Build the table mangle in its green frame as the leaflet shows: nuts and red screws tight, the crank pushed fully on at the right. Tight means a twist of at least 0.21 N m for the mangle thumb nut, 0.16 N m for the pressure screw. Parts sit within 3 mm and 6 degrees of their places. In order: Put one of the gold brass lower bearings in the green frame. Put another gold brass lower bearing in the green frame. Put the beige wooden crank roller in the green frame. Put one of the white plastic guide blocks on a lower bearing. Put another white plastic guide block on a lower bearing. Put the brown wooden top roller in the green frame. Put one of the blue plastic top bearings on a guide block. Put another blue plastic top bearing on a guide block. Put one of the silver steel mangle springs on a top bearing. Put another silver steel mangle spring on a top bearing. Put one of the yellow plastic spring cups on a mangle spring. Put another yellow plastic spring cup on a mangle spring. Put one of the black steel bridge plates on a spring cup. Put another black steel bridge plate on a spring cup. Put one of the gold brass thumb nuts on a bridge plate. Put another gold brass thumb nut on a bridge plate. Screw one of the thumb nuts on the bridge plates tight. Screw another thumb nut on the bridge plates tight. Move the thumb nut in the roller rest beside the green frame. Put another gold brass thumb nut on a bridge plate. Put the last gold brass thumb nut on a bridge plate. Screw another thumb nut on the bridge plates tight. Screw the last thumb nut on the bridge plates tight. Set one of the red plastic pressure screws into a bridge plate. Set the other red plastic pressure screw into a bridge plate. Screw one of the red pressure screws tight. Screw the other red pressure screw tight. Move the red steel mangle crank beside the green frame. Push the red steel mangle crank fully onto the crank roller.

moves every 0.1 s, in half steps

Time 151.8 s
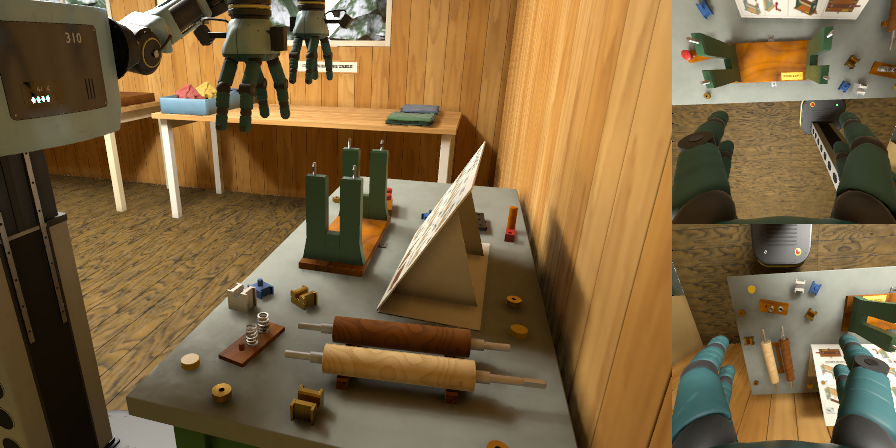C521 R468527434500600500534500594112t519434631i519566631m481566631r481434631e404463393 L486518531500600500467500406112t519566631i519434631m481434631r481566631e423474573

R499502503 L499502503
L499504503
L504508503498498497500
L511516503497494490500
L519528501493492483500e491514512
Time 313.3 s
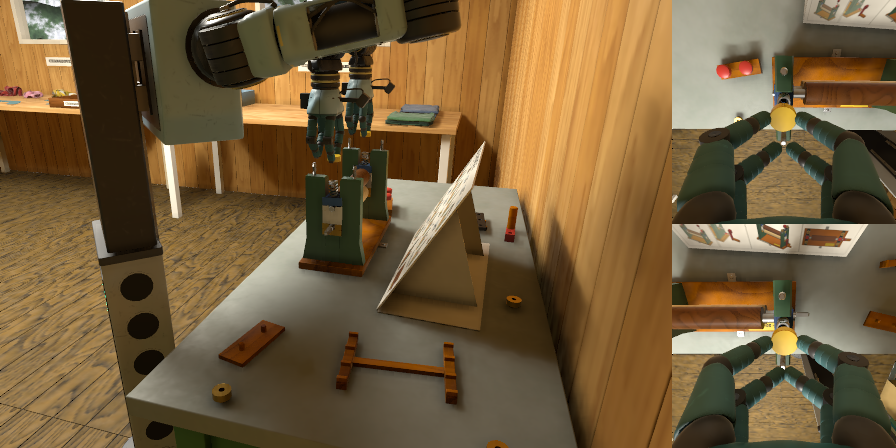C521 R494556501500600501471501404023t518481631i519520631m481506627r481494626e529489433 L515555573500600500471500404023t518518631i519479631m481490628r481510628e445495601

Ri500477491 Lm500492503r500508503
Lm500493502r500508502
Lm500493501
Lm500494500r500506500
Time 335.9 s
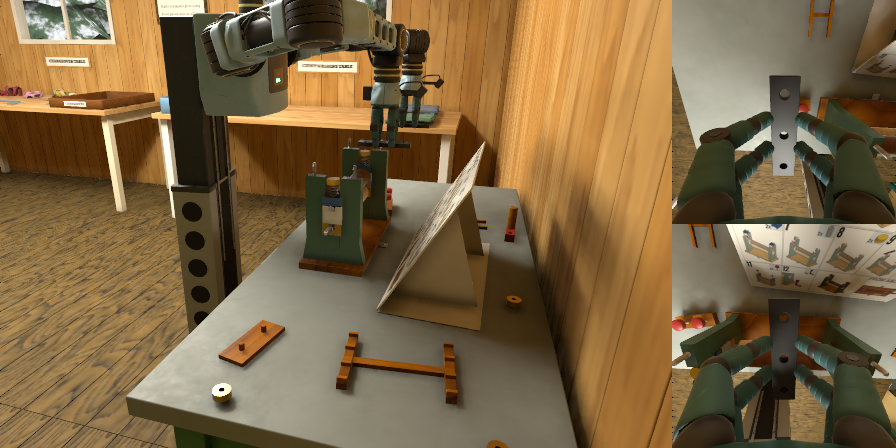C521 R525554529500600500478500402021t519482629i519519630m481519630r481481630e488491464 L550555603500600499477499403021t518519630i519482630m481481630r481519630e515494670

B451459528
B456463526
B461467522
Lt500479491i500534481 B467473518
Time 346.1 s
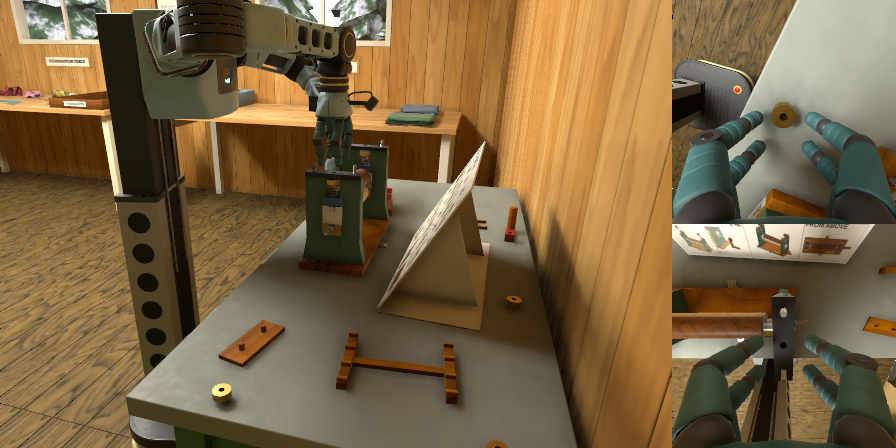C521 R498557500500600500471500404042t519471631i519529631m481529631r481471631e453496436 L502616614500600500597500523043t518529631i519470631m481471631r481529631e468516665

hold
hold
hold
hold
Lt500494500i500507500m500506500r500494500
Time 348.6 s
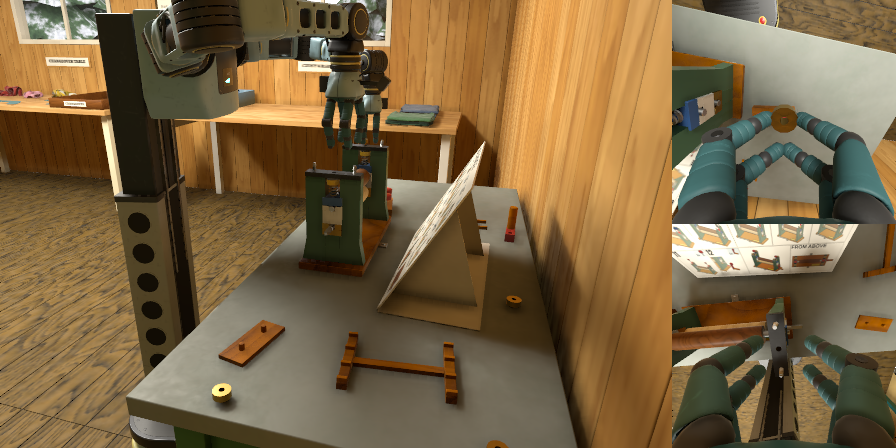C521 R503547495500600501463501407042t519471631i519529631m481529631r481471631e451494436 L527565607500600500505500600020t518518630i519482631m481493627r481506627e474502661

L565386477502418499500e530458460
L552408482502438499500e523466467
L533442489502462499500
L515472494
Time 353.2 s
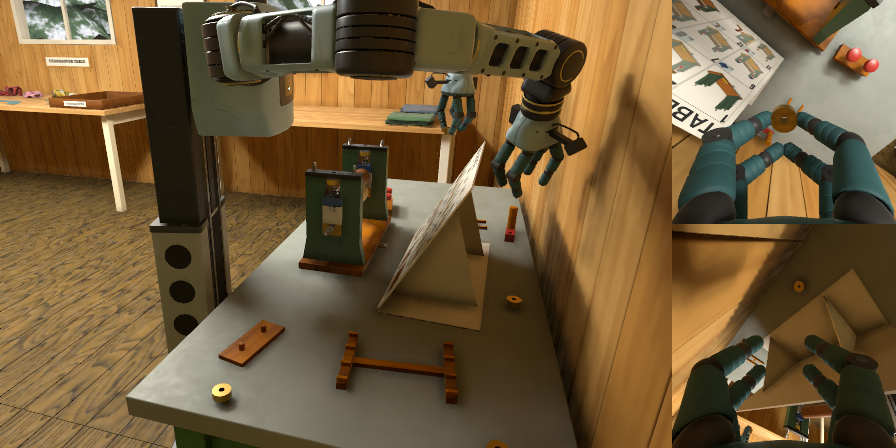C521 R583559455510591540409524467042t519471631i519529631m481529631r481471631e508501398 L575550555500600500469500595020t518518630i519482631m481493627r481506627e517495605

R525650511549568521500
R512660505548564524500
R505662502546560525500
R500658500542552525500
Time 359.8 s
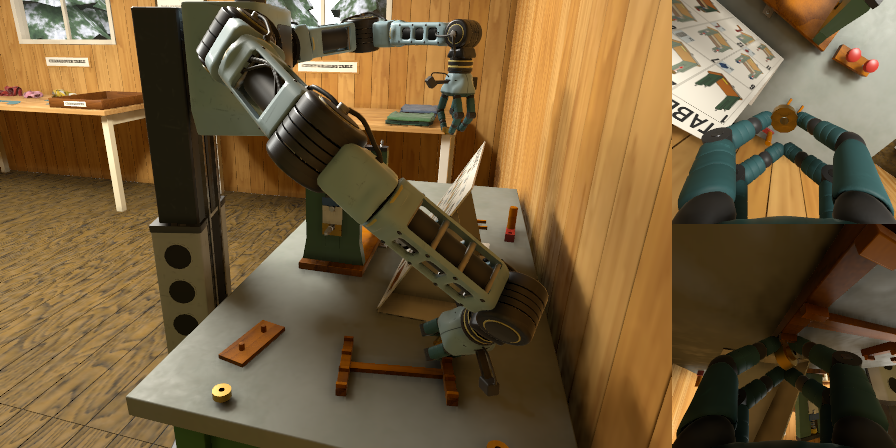C521 R542614414485571569402501478007t518489629i519513629m481506627r481494627e491529391 L575550555500600500469500595020t518518630i519482631m481493627r481506627e517495605

R496508497t500499500i500501500m500501500r500499500
R496510497t500498500i500502500m500503500r500497500
Rt500496500i500504500m500505500r500495500
R497508499t500488502i500511501m500514502r500486502
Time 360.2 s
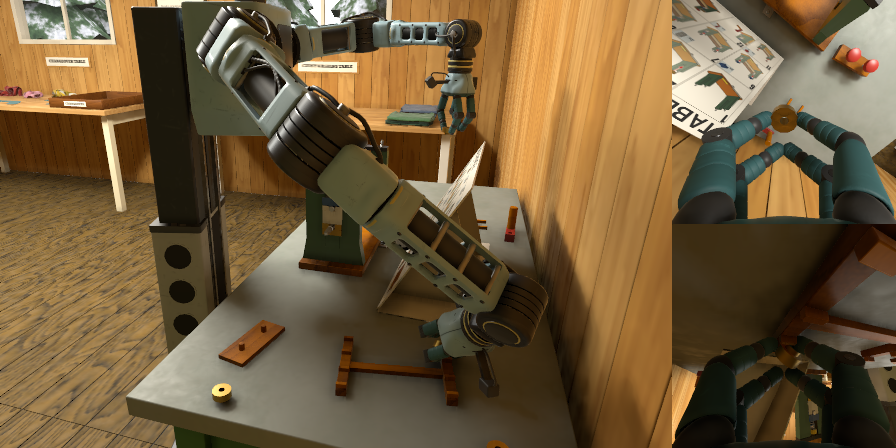C521 R542614414485571569402501478013t518487628i519515630m481509627r481492627e491529391 L575550556500600500469500595020t518518630i519482631m481493627r481506627e517495605

Rt501482502i500516501m500518503r500482503
Rt501483502m500516503r500484503
Rt500492501i500508500m500511502r500489502
Rt500499500i500502500
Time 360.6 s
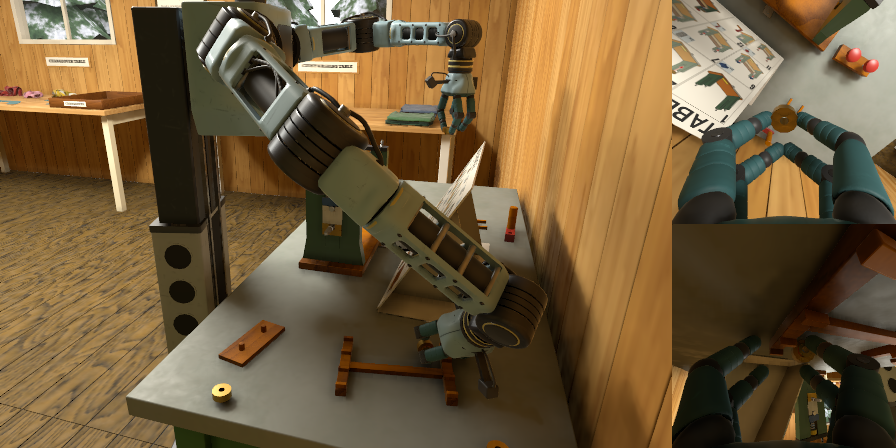C521 R542615414485571569402500478045t519469631i519530631m481525630r481475630e491530392 L575550555500600500469500595020t518518630i519482631m481493627r481506627e517495605

Rt500502500m500503501r500497501
Rm500502501r500498501
hold
R497488499
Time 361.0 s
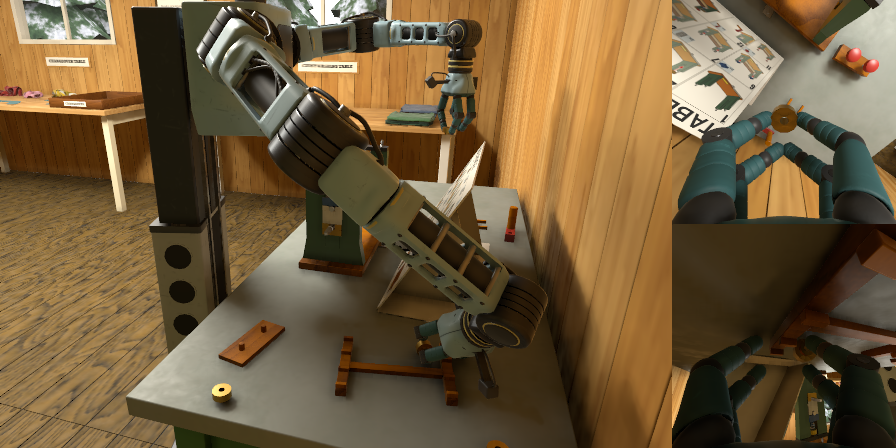C521 R542615414485571569402500478043t519471631i519529631m481529631r481471631e491530392 L575550555500600500469500595020t518518630i519482631m481493627r481506627e517495605

R497464499
R497444495499494494500
R496436489495484482500
R498444471491468468500
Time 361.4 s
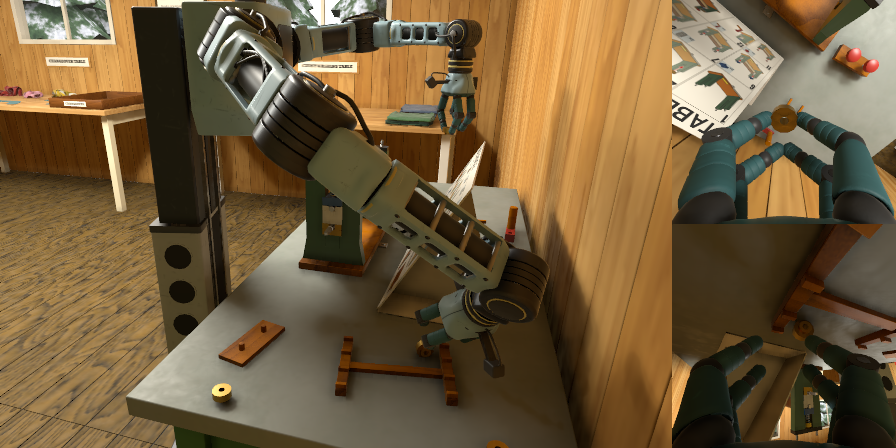C521 R542606413485573567404505473042t519471631i519529631m481529631r481471631e488524387 L575550555500600500469500595020t518518630i519482631m481493627r481506627e517495605

R499460445486450455500
R501476424483438445500
R500488415481428442500
R499496413478422441500
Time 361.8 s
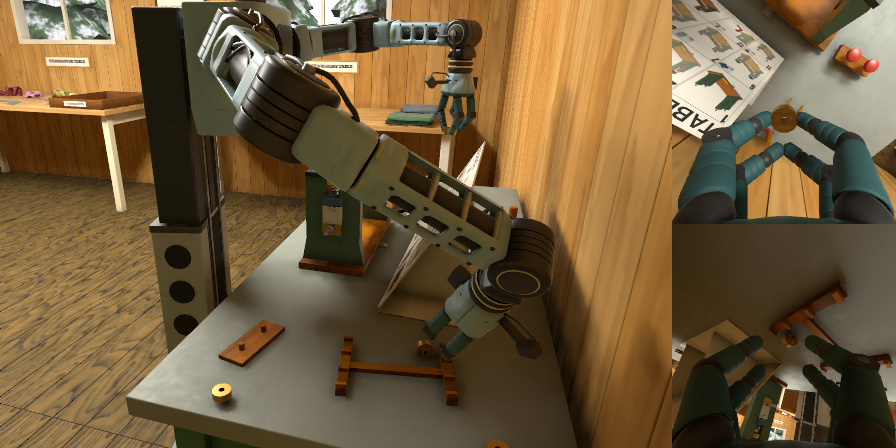C521 R542602401488583554425528440042t519471631i519529631m481529631r481471631e483519384 L575550555500600500469500595020t518518630i519482631m481493627r481506627e517495605

R500500415476418445500
R499502418473414448500
R499502418472412454500
R499504418472410458500
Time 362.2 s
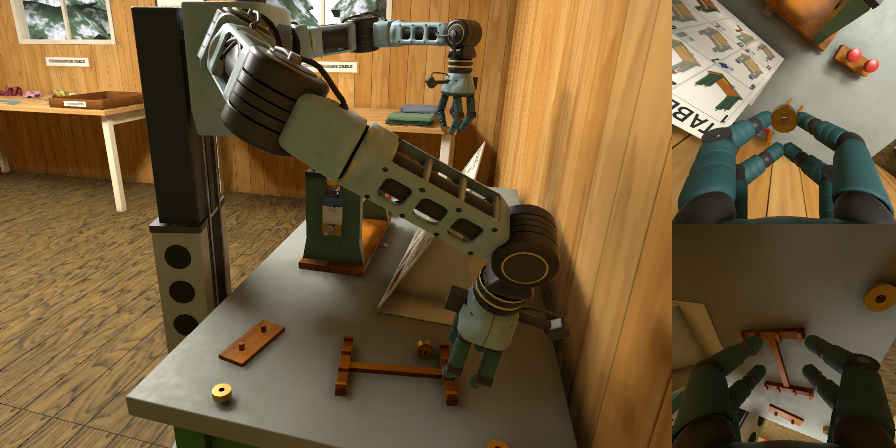C521 R542602387492593536474532409042t519471631i519529631m481529631r481471631e480517382 L575550555500600500469500595020t518518630i519482631m481493627r481506627e517495605

R499506418472408463500
R500508415471408468500
R499512413470406471500
R499518413468410476500
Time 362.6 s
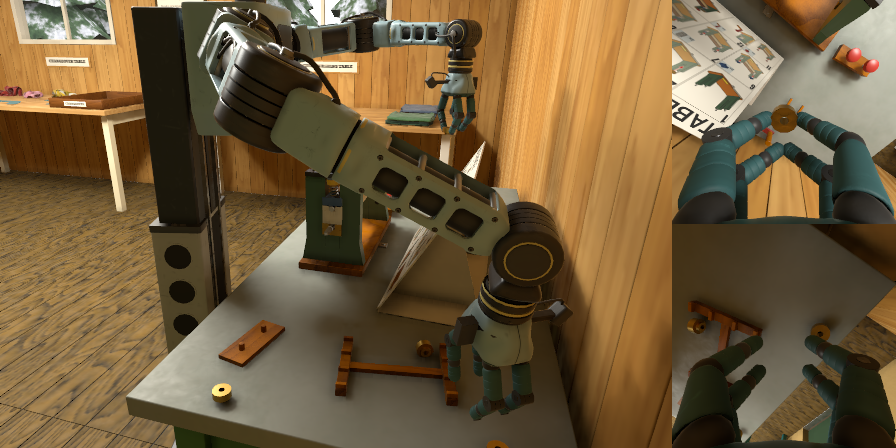C521 R543603372496599516531516406042t519471631i519529631m481529631r481471631e478515381 L575550555500600500469500595020t518518630i519482631m481493627r481506627e517495605

R499526416470416483500
R498538432475430489500
R499554457483450494500
R498552480489470497500
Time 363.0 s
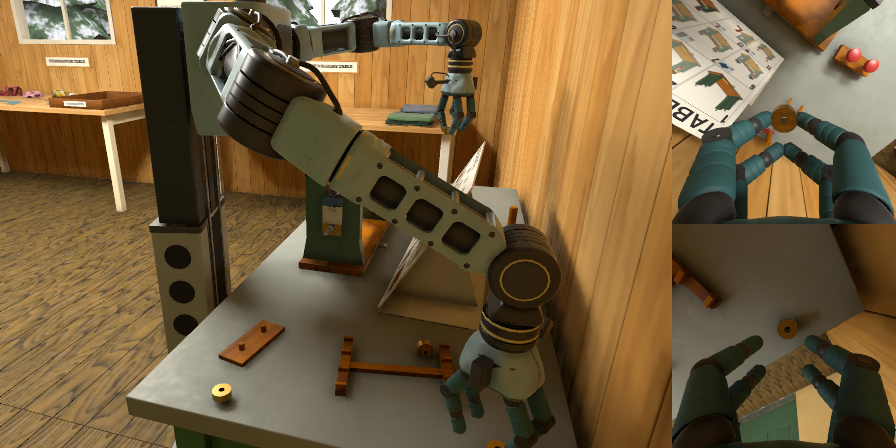C521 R543608362499600503563503423042t519471631i519529631m481529631r481471631e479517382 L575550555500600500469500595020t518518630i519482631m481493627r481506627e517495605

R499536494
hold
R497506499499500498500
hold
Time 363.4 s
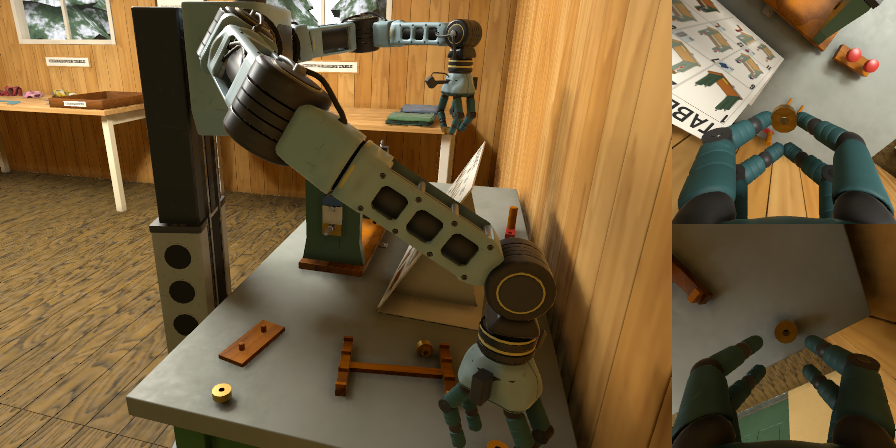C521 R543612361500600500568500427042t519471631i519529631m481529631r481471631e481519383 L575550555500600500469500595020t518518630i519482631m481493627r481506627e517495605

hold
R504518500e518504508
R507530501
R509536500
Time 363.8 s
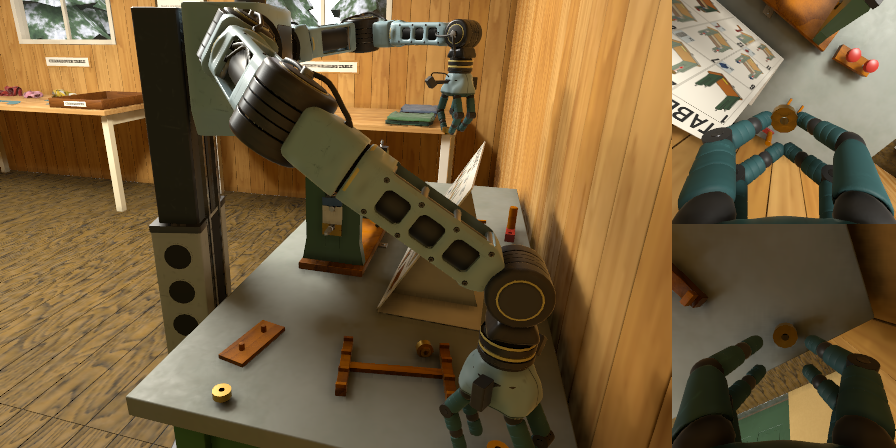C521 R544615361500600500568500426042t519471631i519529631m481529631r481471631e482520384 L575550555500600500469500595020t518518630i519482631m481493627r481506627e517495605

R503532498
R499522498
hold
hold
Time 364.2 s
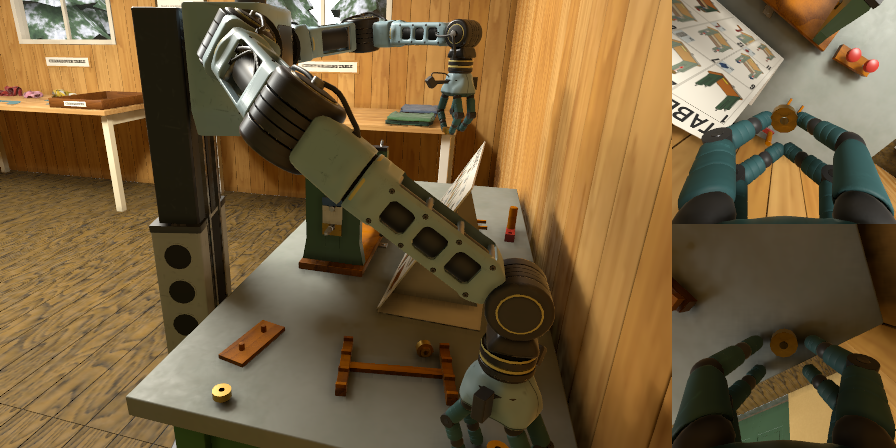C521 R544618361500600500568500426042t519471631i519529631m481529631r481471631e484522385 L575550555500600500469500595020t518518630i519482631m481493627r481506627e517495605

hold
Rt500505501i500495501m500494500r500506500
Rt500511501i500489501m500488500r500512500
Rt500512500i500489500m500488500r500512500
Rt500511500i500488500m500489500r500511500
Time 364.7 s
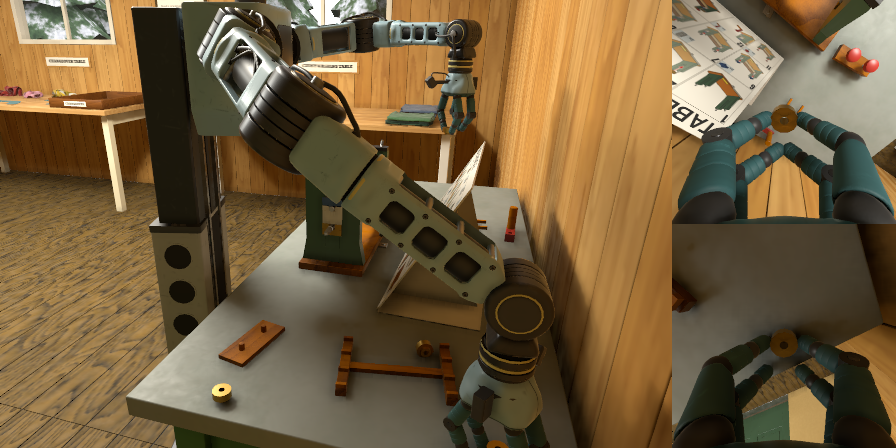C521 R544618361500600500568500426024t519481631i519521631m481519631r481481631e484522385 L575550555500600500469500595020t518518630i519482631m481493627r481506627e517495605

Rt500504498i500494498m500494498r500506498
Rt500508497i500487496m500490496r500511496
Rt500512494i500480491m500485492r500516492
hold
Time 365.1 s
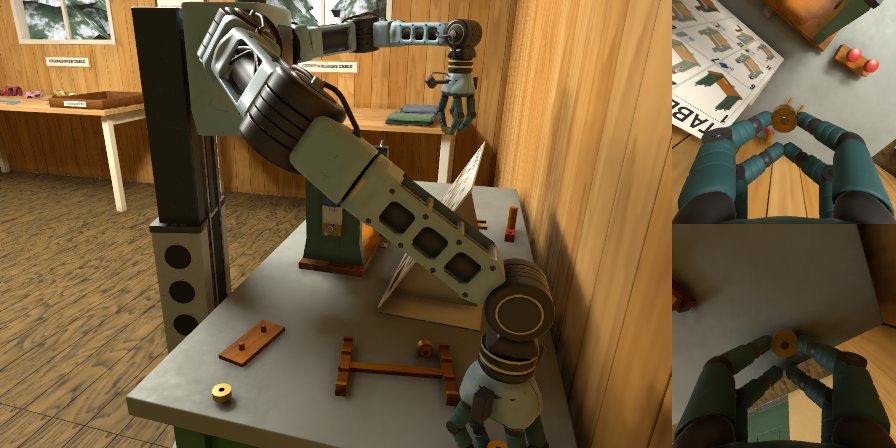C521 R544618361500600500568500426021t519482630i519519631m481507627r481494627e484522385 L575550555500600500469500595020t518518630i519482631m481493627r481506627e517495605

R498498501t500514495i500479491m500489495r500511495
R503476514500498500500t500513496m500493498
R509450532r500507498
R516428557m500493497
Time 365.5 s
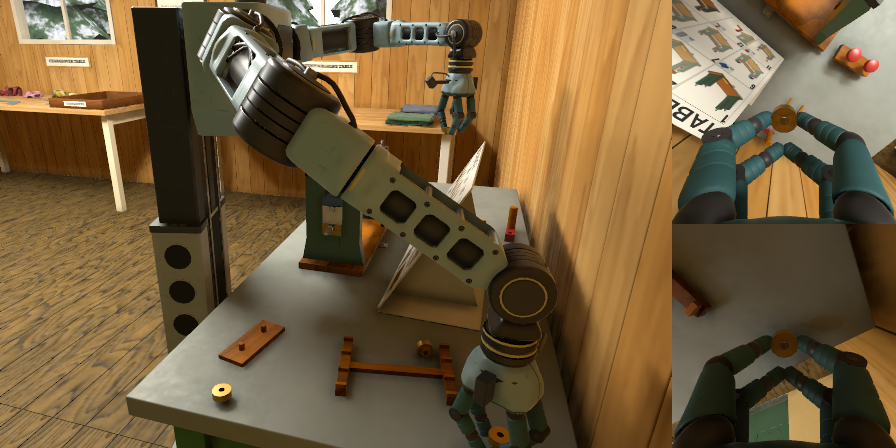C521 R546613365500600500568500427020t519482631i519519631m481506627r481494627e483520384 L575550555500600500469500595020t518518630i519482631m481493627r481506627e517495605

R521418578
R524408583500498500500
R524398579502494499500
R518376561503478501500
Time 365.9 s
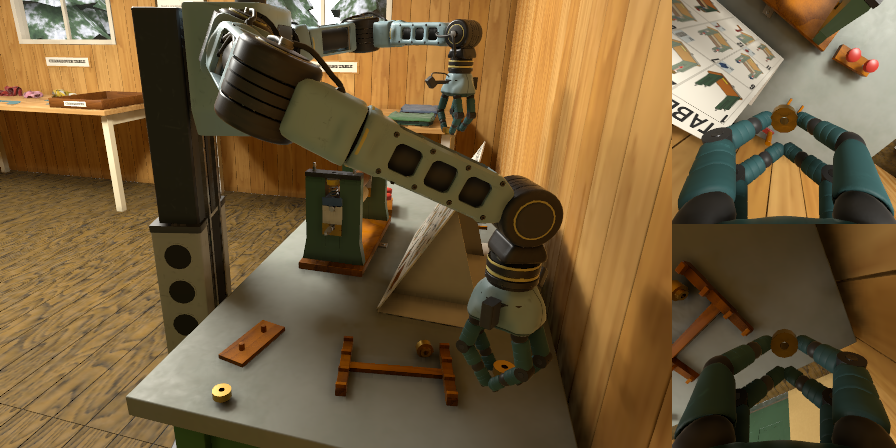C521 R550597378501600499570499429020t519482631i519519631m481506627r481494627e479513381 L575550555500600500469500595020t518518630i519482631m481493627r481506627e517495605

R514358545503464501500
R516350548501448502500
R526356566501440502500
R539374593501434502500
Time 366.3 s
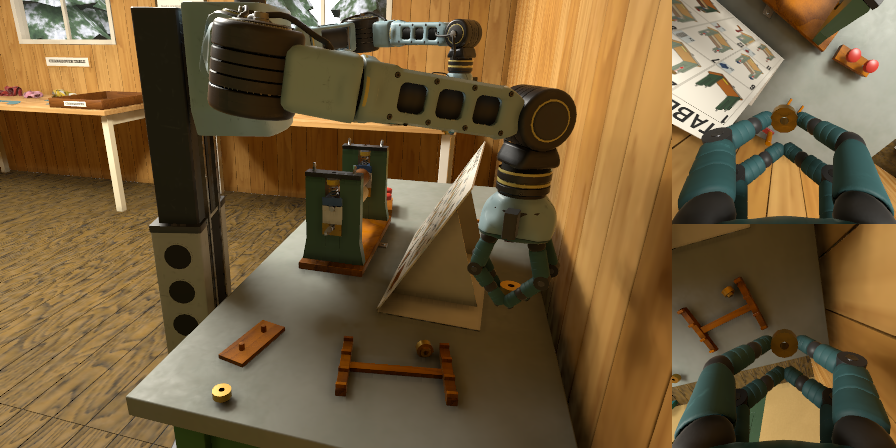C521 R553572388501600500588499452020t519482631i519519631m481506627r481494627e476508380 L575550555500600500469500595020t518518630i519482631m481493627r481506627e517495605

R548392613501430502500
R547408628501426502500e577488527
R538416637500424500500e579482531
R516420642500422500500
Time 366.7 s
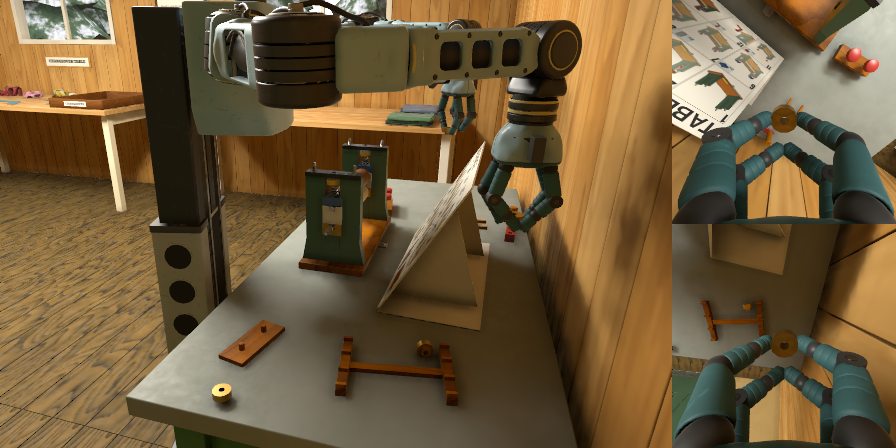C521 R561556410500600500600500493020t519482631i519519631m481506627r481494627e486506383 L575550555500600500469500595020t518518630i519482631m481493627r481506627e517494605

R492422645500422500500
R462424641501422502500
R441428636501424502500
R421434629503426501500
